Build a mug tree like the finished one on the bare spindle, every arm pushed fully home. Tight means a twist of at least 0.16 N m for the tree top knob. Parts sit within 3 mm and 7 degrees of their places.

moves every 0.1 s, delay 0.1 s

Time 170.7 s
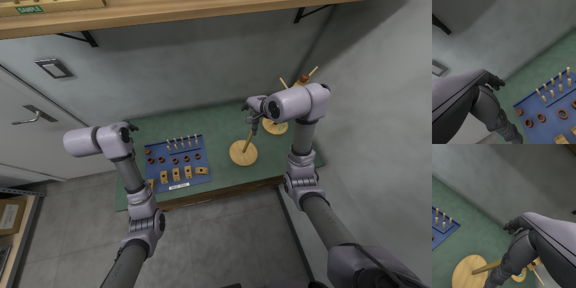C563 R530617334500600500480500598096t515488623i526605624m505606625r484606622l460602603e570632275 L411634322500600500520500402096t515512623i526395624m505394625r484394622l460398603e439640244

hold
B500503500
B500511500
B499522499
B499534499
B498545499
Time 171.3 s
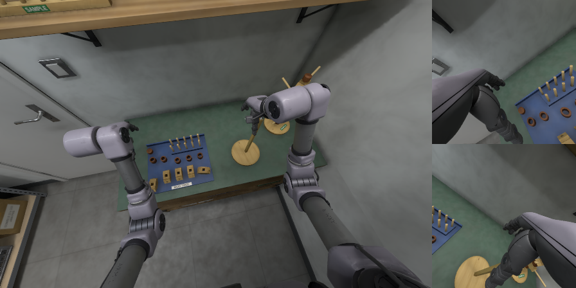C564 R532615335500600500479500598096t515488623i526605624m505606625r484606622l460602603e574630276 L413633320500600500521500402096t515512623i526395624m505394625r484394622l460398603e444638243

B498554499
B498560499
B498565498
B497570498
B497570498
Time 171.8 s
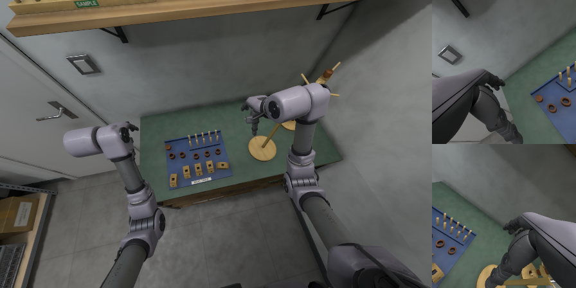C564 R532613336500600500479500598096t515488623i526605624m505606625r484606622l460602603e576628278 L413631322500600500521500402096t515512623i526395624m505394625r484394622l460398603e446636246

B497570499
B498568499
B498564499
B498557498
B498548499
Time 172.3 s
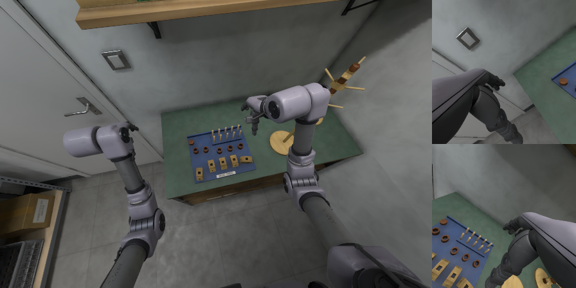C564 R528615338500600500479500598096t515488623i526605624m505606625r484606622l460602603e573630280 L410632323500600500521500402096t515512623i526395624m505394625r484394622l460398603e443638247

B498539499
B499529500
B500517500
hold
hold
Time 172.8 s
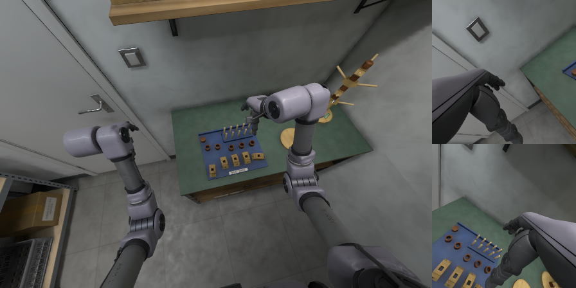C564 R531615332500600500480500598096t515488623i526605624m505606625r484606622l460602603e572630273 L412633319500600500520500402096t515512623i526395624m505394625r484394622l460398603e441638242

hold
hold
hold
hold
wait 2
R499502500500501502500
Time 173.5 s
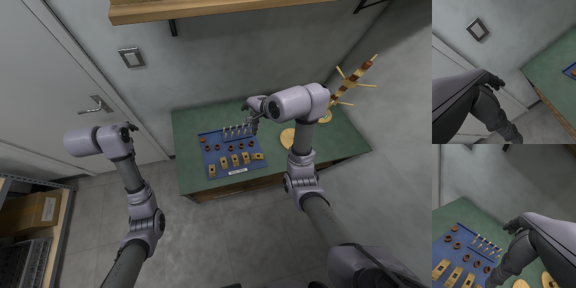C564 R531615332500600500480500598096t515488623i526605624m505606625r484606622l460602603e572630273 L412633319500600500520500402096t515512623i526395624m505394625r484394622l460398603e441638242

R498506501499502505500
R496512501498503509500
R494517501497505514500
R492521500495507520500
R492524498493510525500
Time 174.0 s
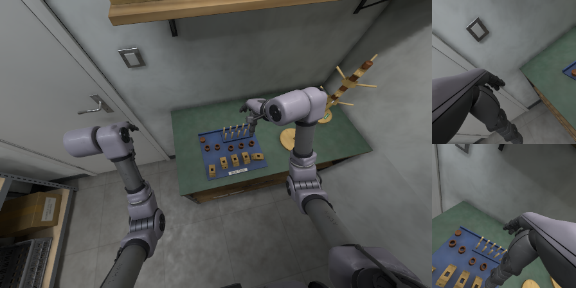C564 R530619332491600499483500599096t515488623i526605624m505606625r484606622l460602603e575632270 L412633319500600500520500402096t515512623i526395624m505394625r484394622l460398603e441638242

R492524496490513530500
R493522494485516534500
R496518493481519539500
R502514494477523542500
R510510497474526543500
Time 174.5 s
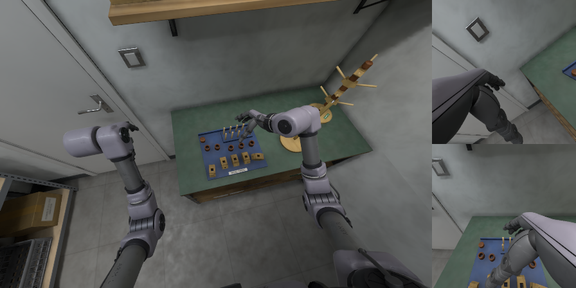C564 R523630330436576489505518598096t515488623i526605624m505606625r484606622l460602603e591636256 L412633319500600500520500402096t515512623i526395624m505394625r484394622l460398603e441638242

R519506502471529543500
R527503508469531543500
R536502512468532542500
R543504515469532540500
R547506517471531536500
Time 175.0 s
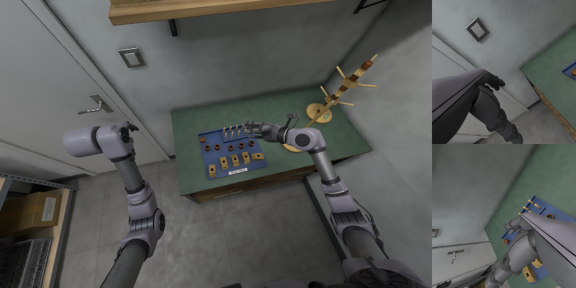C564 R533630333401509512515572568096t515488623i526605624m505606625r484606622l460602603e609633239 L412633319500600500520500402096t515512623i526395624m505394625r484394622l460398603e441638242

R547507517474529532500
R545508515478526527500
R538508512484521521500
R529507508488515515500
R518504505493509510500
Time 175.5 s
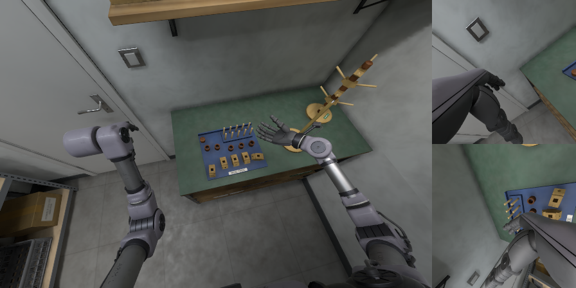C564 R557633342424475560492595529096t515488623i526605624m505606625r484606622l460602603e619626230 L413633319500600500520500402096t515512623i526395624m505394625r484394622l460398603e441638242

R508502502497505504500
R502501501499502501500
R499500500
hold
hold
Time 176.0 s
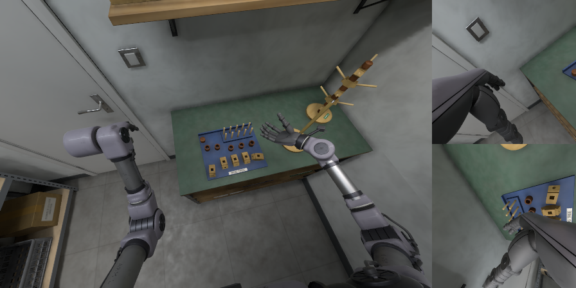C564 R562634344432473568486596523096t515488623i526605624m505606625r484606622l460602603e621625228 L412633319500600500520500402096t515512623i526395624m505394625r484394622l460398603e441638242

R499498500500501503500
R498494502499504510500
R497490504496510522500
R498486507493515534500
R503485508489521547500
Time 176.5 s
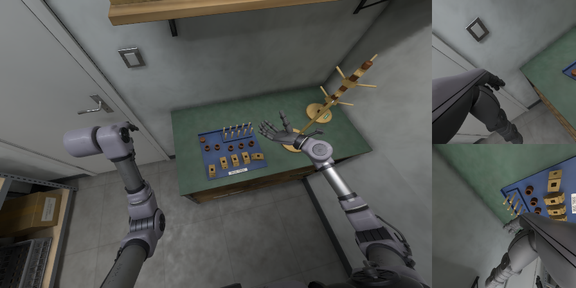C564 R561630345446463575467592522096t515488623i526605624m505606625r484606622l460602603e618628227 L413633319500600500520500402096t515512623i526395624m505394625r484394622l460398603e441638242

R510490508485524557500
R517502506481527567500
R521518502477528573500
R518536496474528575500
R511550490473526575500
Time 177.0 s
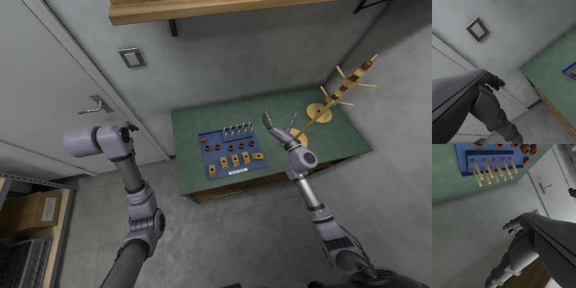C564 R572632349528477593409524533096t515488623i526605624m505606625r484606622l460602603e600643220 L412633319500600500520500402096t515512623i526395624m505394625r484394622l460398603e441638242

R499559484473525572500
R487559479474521565500
R478554478477518555500
R476542480481513542500
R479530485486509531500
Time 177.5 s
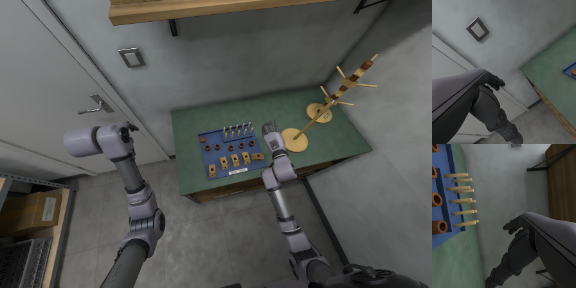C564 R568663339539561569446455571096t515488623i526605624m505606625r484606622l460602603e573652211 L413633319500600500520500402096t515512623i526395624m505394625r484394622l460398603e441638242

R487515491492505517500
R496505497
R499501499
R500500500
hold
hold
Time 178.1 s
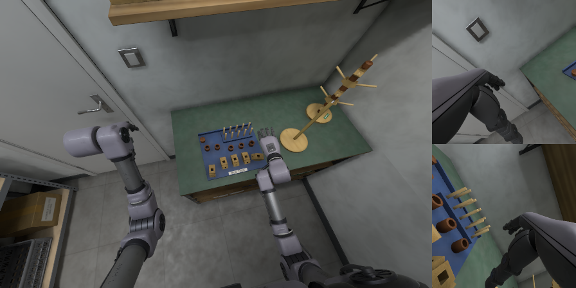C564 R563669335528574560461452578096t515488623i526605624m505606625r484606622l460602603e565653208 L412633319500600500520500402096t515512623i526395624m505394625r484394622l460398603e441638242

Rr500497501
Rr502477499l503488505
Rr505442480l509457503
Rr505439455l513438480
Rr503460449l510450456
Rl504477455
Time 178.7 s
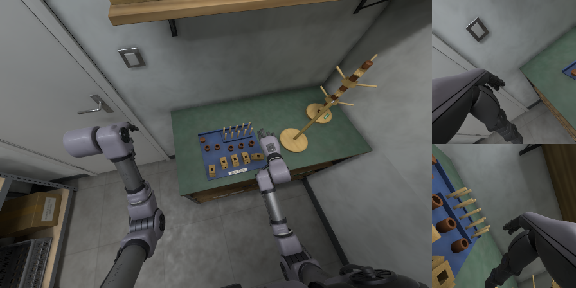C564 R563669335529574560460452578096t515488623i526605624m505606625r489544592l472548598e565653208 L412633319500600500520500402096t515512623i526395624m505394625r484394622l460398603e441638242

Rr500499484
hold
R500501501499500501500t500502501i500498501m500498500r500500497l500500497
R501504503497502505500t500506501i499495501m500494500
R501506505495504509500t500509501i499491501m500491500
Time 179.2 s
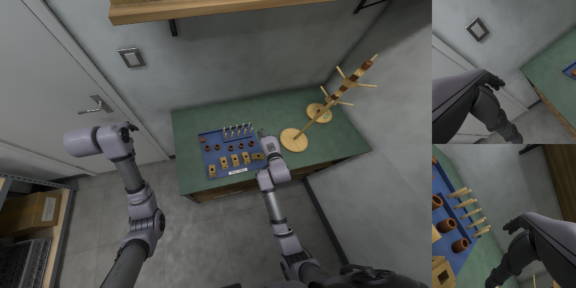C564 R563670336528575560461452579096t515489623i526604625m505605625r489540567l473537561e565653208 L412633319500600500520500402096t515512623i526395624m505394625r484394622l460398603e441638242

R501509507493505513500t500510501i499490500m500489500
R501510508492506516500t500510500i499490500m500489500
R501510507491507517500t500511500i499490500m500489500
R501509507490507517500t500511500i499490500m500489500
R501508506490507517500t500511500i499489500m500489500
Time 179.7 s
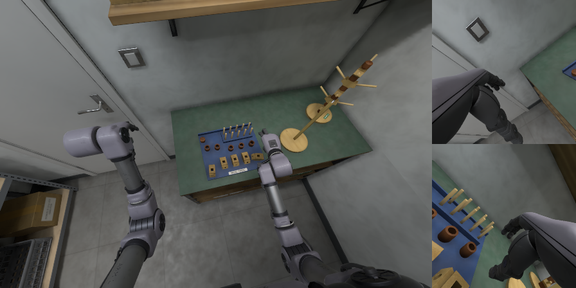C564 R563675339512588547482456588069t515505624i524588626m505589625r489540567l473537560e568653214 L412633319500600500520500402096t515512623i526395624m505394625r484394622l460398603e441638242

R502506506491507517500t500512500i499489500m500489500
R501505505491507517500t500504500i500499500m500499500r500500499l500500499
R501505505490506517500t500498500i500499500m500499500
R501505504490506517500t500499500i500498500m500498500
R502505504490506516500t500504500m500495500
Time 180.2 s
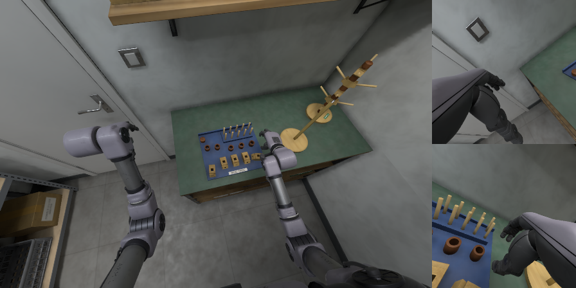C564 R563678341488594531504469595052t515513624i523580626m505580625r489540566l473537559e573652222 L412633319500600500520500402096t515512623i526395624m505394625r484394622l460398603e441638242

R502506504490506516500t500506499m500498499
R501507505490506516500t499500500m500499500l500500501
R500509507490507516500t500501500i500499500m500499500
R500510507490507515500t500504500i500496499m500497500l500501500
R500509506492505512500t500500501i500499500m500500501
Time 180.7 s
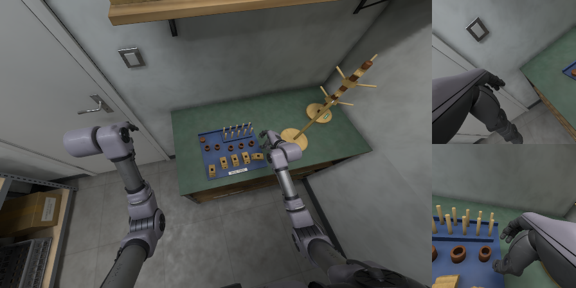C564 R562682343464592518522490597045t515516624i523576626m505576625r489540566l473537560e579650229 L412633319500600500520500402096t515512623i526395624m505394625r484394622l460398603e441638242

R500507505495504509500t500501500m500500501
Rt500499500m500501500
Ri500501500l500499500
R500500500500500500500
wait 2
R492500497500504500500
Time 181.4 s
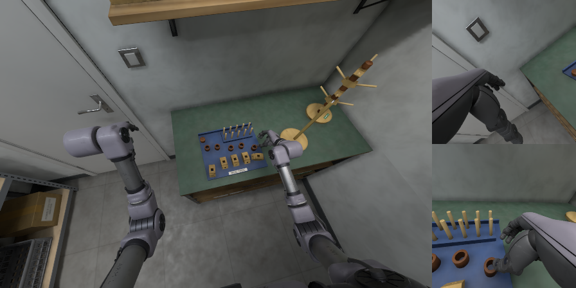C564 R562684344455588514527499596043t515518624i523576626m505576625r489540566l473537559e581649232 L412633319500600500520500402096t515512623i526395624m505394625r484394622l460398603e441638242

R484501493499508500500
R475502489499512501500
R473501489500514500500
R474500489500516500500
R476500489500516500500
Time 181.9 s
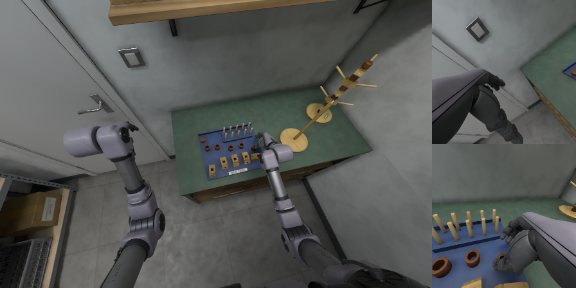C564 R554685341457588520541499591043t515518624i523576626m505576625r489540566l473537559e567652228 L412633319500600500520500402096t515512623i526395624m505394625r484394622l460398603e441638242

R479499491500513500500
R484499493500509500500
R491499497
hold
hold
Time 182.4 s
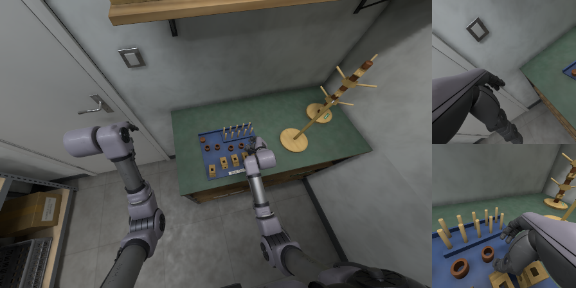C564 R544684338462588528559499581043t515518624i523576626m505576625r489540566l473537559e550653223 L412633319500600500520500402096t515512623i526395624m505394625r484394622l460398603e441638242

hold
hold
R495507502500502500500
R490513505500504500500
R486519507500504500500
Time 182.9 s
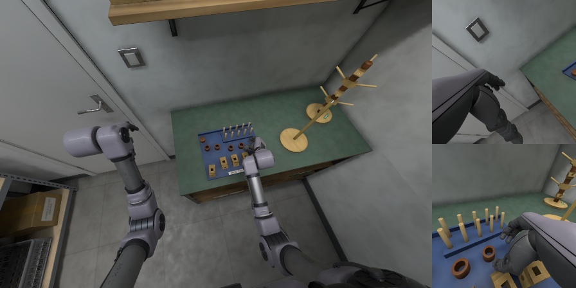C564 R543686338462588529560499580043t515518624i523576626m505576625r489540566l473537559e549653223 L413633319500600500520500402096t515512623i526395624m505394625r484394622l460398603e441638242

R487520508500503500500t500502500i500498500m500498500
R491520507500502499500t500505500i499495500m500495500
R493516505
R496510503t500505500i499494500m500495500
Rt500504500i499494500m500495500
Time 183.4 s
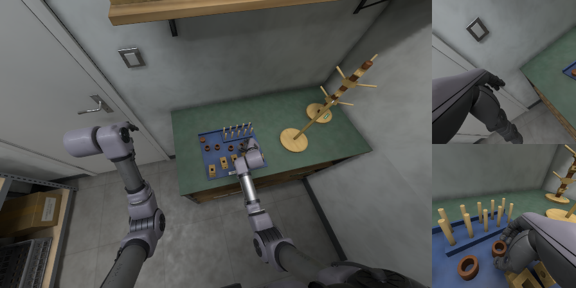C564 R538695342464588530563499578034t515522624i523571626m505572625r489540566l473537559e544652226 L412633319500600500520500402096t515512623i526395624m505394625r484394622l460398603e441638242

Rt500504500i499494500m500495500
Rt500504500i499494500m500495500
Rt500499500i500499500m500495500
Ri500500499m500495500
R500499500m500495500
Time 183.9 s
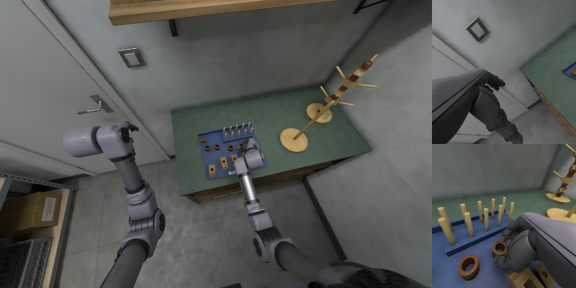C564 R538695342464588530563499578028t515523625i522567626m505565625r489540566l473537559e544652226 L412633319500600500520500402096t515512623i526395624m505394625r484394622l460398603e441638242

R500491500t500507499i500495499m500499499
R501481501t501514497i499492499m500498498r500501498l500501498
R507476504500500501500r500500497l500500497
R516475509500499501500t501514497i499492498m500496498
R525470514499497500500i499491497r500500497l500500498
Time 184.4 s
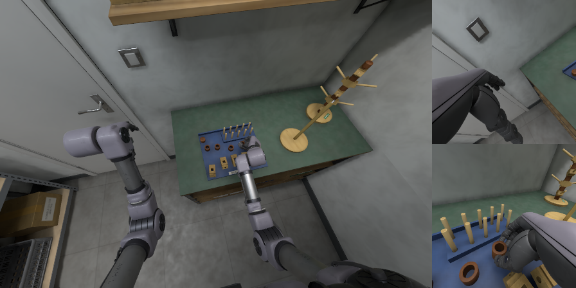C564 R540688343463588530563500578025t514525624i522567626m505563625r489540563l473538557e544652227 L412633319500600500520500402096t515512623i526395624m505394625r484394622l460398603e441638242

R530463517499495500500t502513497i499490497r500500497l500500498
R531456517500493501500t502514497m500496499l500500498
R531452516500492501500t503514497r500500497l500500498
R531451514501491500500l500501498
R531451513502490500500r500501497l500501498
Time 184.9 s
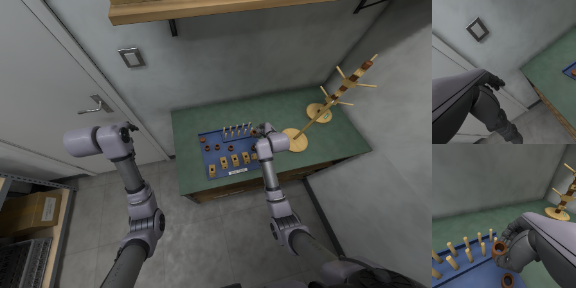C564 R555667350460588526554500584024t514525624i522566626m505562625r489540559l473538554e561651237 L412633319500600500520500402096t515512623i526395624m505394625r484394622l460398603e441638242

R532452512503489500500
R532453511503489500500
R532451509503490500500t502515497r500501499l500501499
R533451507503491500500
R534451505502492501500
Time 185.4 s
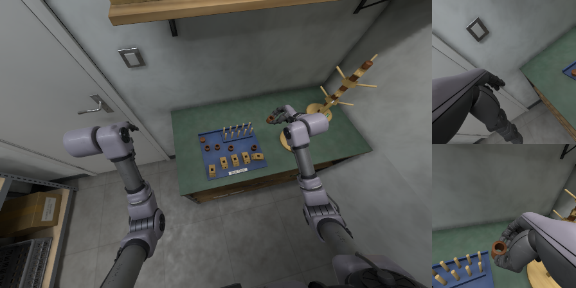C564 R571642355456587522538496592024t515525624i522566626m505562625r488541557l473539552e589641248 L412633319500600500520500402096t515512623i526395624m505394625r484394622l460398603e441638242

R533453503501493501500t502517496i499489497r500501499l500501499
R534453501500492500500t502517495i499488497m500495498
R536454500498492500500
R541456498497492500500t502518495
R543462498497493500500
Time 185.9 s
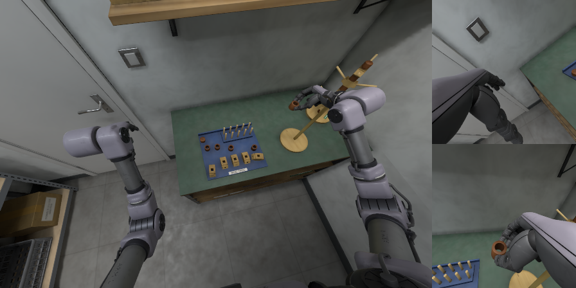C564 R589618356453587516525496597024t515525624i522566626m505562625r488543556l472540551e619617251 L413633319500600500520500402096t515512623i526395624m505394625r484394622l460398603e441638242

R547466498497494499500
R550469498498494500500
R553473498499495500500
R555479498500497500500
R554493498500497499500
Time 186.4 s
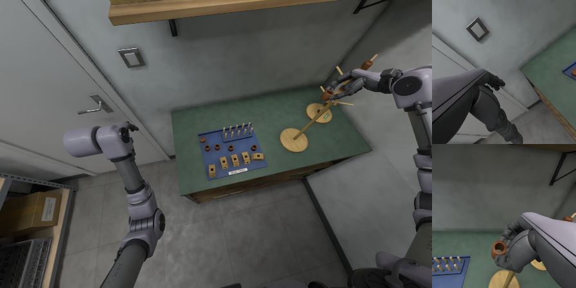C564 R614602354452588508515499599024t514526624i522567626m505563625r488543556l472540551e634591249 L413633319500600500520500402096t515512623i526395624m505394625r484394622l460398603e441638242

R554504497500497498500
R543511496499497498500
R532512496
R516508498500499499500
hold
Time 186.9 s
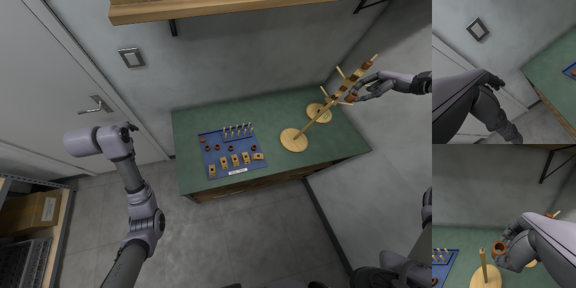C564 R636605352453588505511499599024t514526624i522567626m505563625r488543556l472540551e634587250 L412633319500600500520500402096t515512623i526395624m505394625r484394622l460398603e441638242

hold
Rt504517495i499487496
R500501500
hold
hold
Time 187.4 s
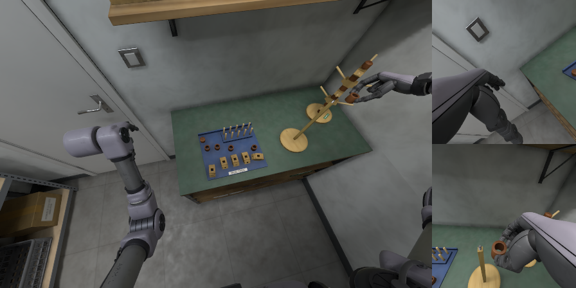C564 R636605352454589505510499599024t515525624i522566626m505562625r488543556l472540551e634587250 L412633319500600500520500402096t515512623i526395624m505394625r484394622l460398603e441638242

Rt501512498i499489497m500499500
R495499501
R486499502502500499500
R478499503503500498500t502513497
R475499503503500497500
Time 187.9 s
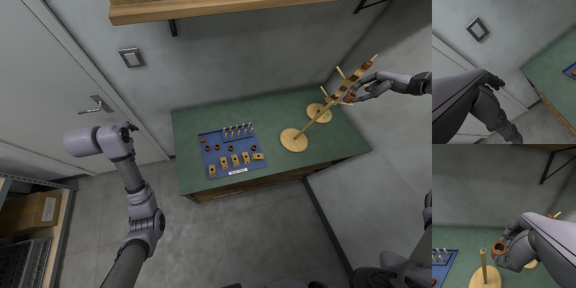C564 R633605353455589507510497599024t515525625i522566626m505563625r488543556l472540551e635587249 L412633319500600500520500402096t515512623i526395624m505394625r484394622l460398603e441638242

R477498504503500498500
R482498503
R488500502
R494503501
R498507500
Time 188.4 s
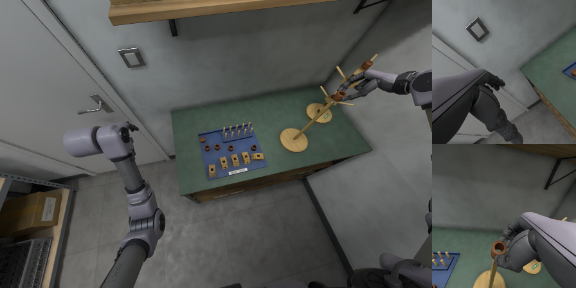C564 R624605355457590510510494599024t515525625i522566626m505563625r488543556l472540551e636587247 L412633319500600500520500402096t515512623i526395624m505394625r484394622l460398603e441638242

R500511500
R500513500
R500513500
R500509500
hold
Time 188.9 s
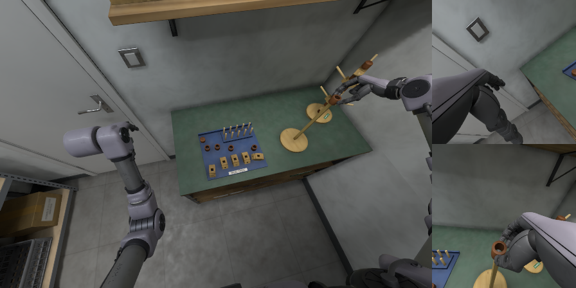C564 R623610354457590509510494599024t515525625i522566626m505563625r488543556l472540551e636588246 L412633319500600500520500402096t515512623i526395624m505394625r484394622l460398603e441638242

R500501500
hold
hold
R500514500
R500530500
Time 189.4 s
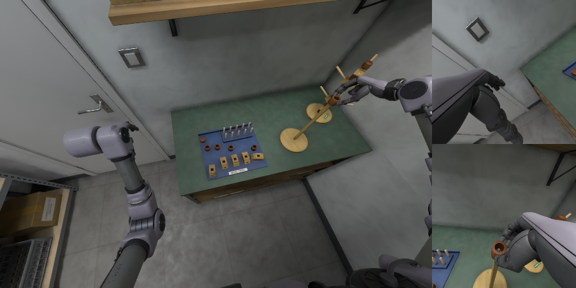C564 R623611355457590510510494599024t515525625i522566626m505563625r488543556l472540551e636588245 L412633319500600500520500402096t515512623i526395624m505394625r484394622l460398603e441638242

R500546500
R500554500
R500559500
R500560500t502513497
R500560500t502515496i499488496m500497499
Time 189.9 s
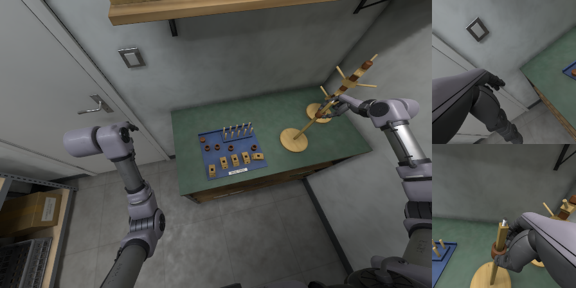C564 R623636355457590509510494599024t515525625i522566626m505563625r488543556l472540551e633598244 L412633319500600500520500402096t515512623i526395624m505394625r484394622l460398603e441638242

R500559500t503517496i499487496
R500558500t503518495m500496499
R500559500
R500560500i499486496m500497499
R501557501
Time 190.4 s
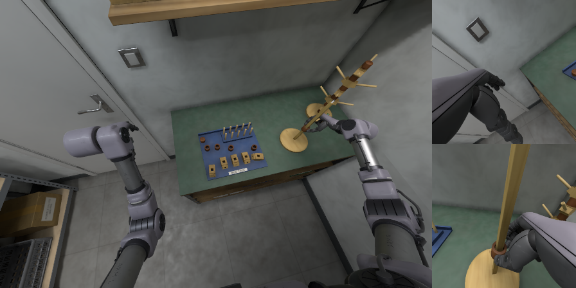C564 R623667354457590509510494599023t515525624i522566626m505562625r488543556l472540551e622616247 L412633319500600500520500402096t515512623i526395624m505394625r484394622l460398603e441638242

R500553500
R500544500
R500533500
R500522500t502513497i499489497
R500511500t500504499i500496499m500499500
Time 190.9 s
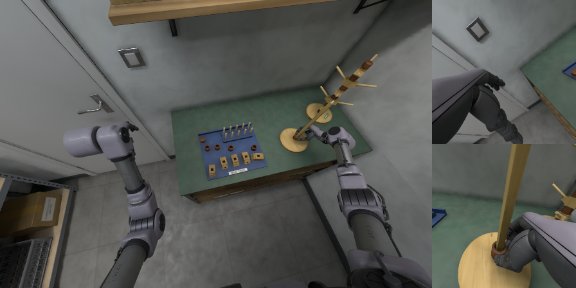C564 R623690354457590510510494599024t515525624i522566626m505562625r488543556l472540551e610623256 L412633319500600500520500402096t515512623i526395624m505394625r484394622l460398603e441638242

Rt500499500i500501500m500501500
hold
R501501500i500501500m500502500
Rt500499500i500501500
Rt500497500i500503500m500503500
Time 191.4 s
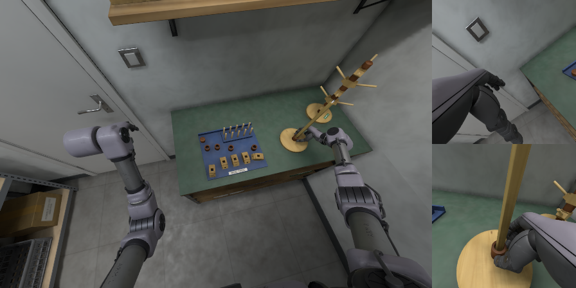C564 R623692354457590510510494599027t515524625i522569626m505564625r488543556l472540551e609623257 L412633319500600500520500402096t515512623i526395624m505394625r484394622l460398603e441638242

Rt500493499i501507499m500509500r500499503l500499502
Rt500493499i501507499m500511500r500498506l500499504
Rt500496500r500497507l500499504
Rt500499500i500502500r500498506l500499505
Rr500500504l500499504
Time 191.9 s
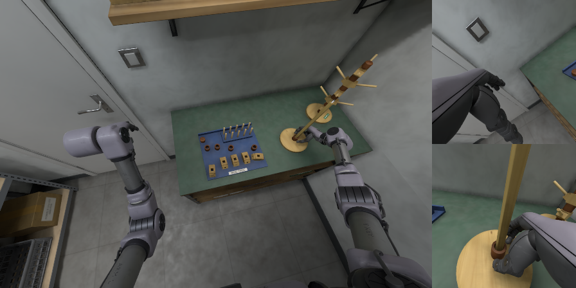C564 R623692355457590510510494599043t515517624i523576625m505575625r489540562l473539555e609623257 L412633319500600500520500402096t515512623i526395624m505394625r484394622l460398603e441638242

Rt500501500r500500503l500499504
hold
hold
R505488499 L501504496
R511478498 L501508491501499499500
R518477494501501498500 L503513484502498498500
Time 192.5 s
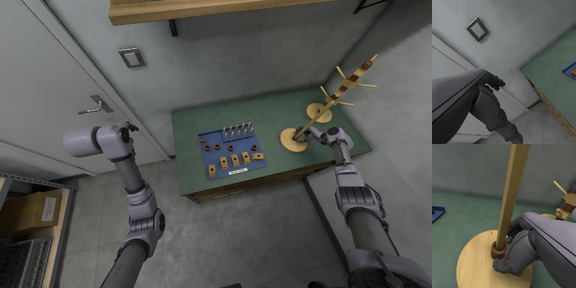C564 R624690355457590510510494599043t515518624i523576625m505575625r489540566l473538559e610623257 L412633319500600500520500402096t515512623i526395624m505394625r484394622l460398603e441639241

R521482489503502496500 L503517479502497497500
R524485478507502492500 L504520475502496497500
R523484469510501490500 L504520474502496497500
R505487464511497492500 L505520473503496497500
R481492465509493495500 L505520473503497498500
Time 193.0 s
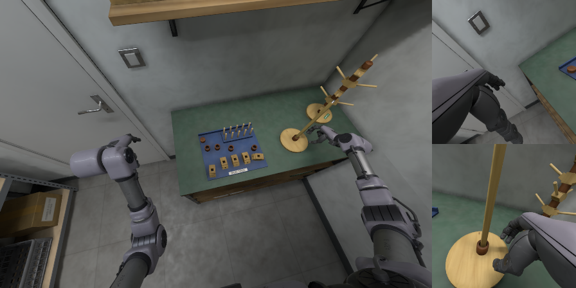C564 R635680346467593518511485598043t515518624i523576625m505576625r489540566l473538559e624617239 L414642308504600504525503403096t515512623i526395624m505394625r484394622l460398603e442646227

R460500469505490496500 L504521473503496498500
R452506477501488496500 L504521474503496497500
R452511492498488493500 L504520475503496497500
R456512506496490488500 L505520475502496497500
R458505514496494484500 L505521474502496497500
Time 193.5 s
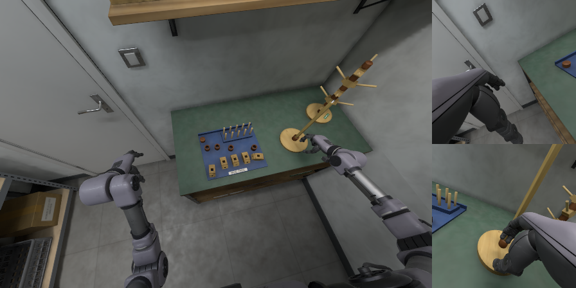C564 R618681334474594520493478597043t515518624i523576625m505576625r489540566l473538559e631613224 L417652295509599510532507405096t515512623i526395624m505394625r484394622l460398603e444653206

R459496513497497482500 L505521474503497497500
R461484500499497482500 L505520474503497497500
R464476486501496482500 L506520474503496497500
R473469475503496482500 L507521474502496497500
R479466470504497481500 L507521473502496497500
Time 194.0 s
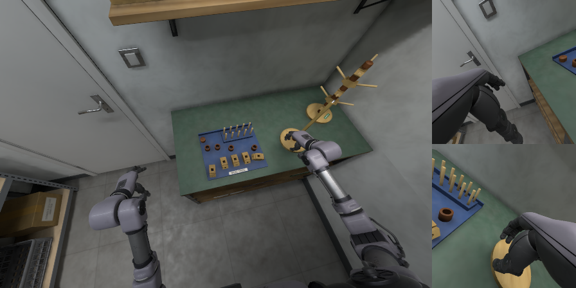C564 R599677336501599515479486597043t515518624i523576625m505576625r489540566l473538559e616631224 L419662282513598515538509408096t515512623i526395624m505394625r484394622l460398603e447653184

R484461468506499481500 L506519475502496498500
R487460469507501483500 L505517479502497498500
R492465474506502487500 L504513484502498499500
R496474481505502491500 L503508489501499499500
R499484490 L502504494
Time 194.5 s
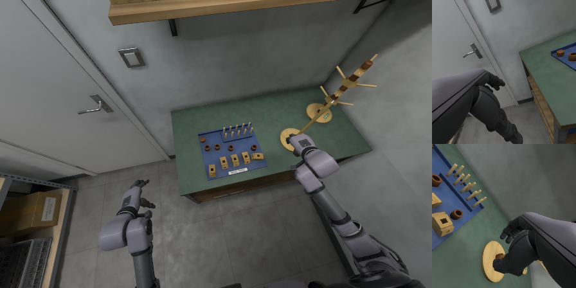C564 R591658321530592524474484595043t515518624i523576625m505576625r489540566l473538559e615632213 L422671270515597519544511411096t515512623i526395624m505394625r484394622l460398603e452649166

hold
hold
hold
hold
hold
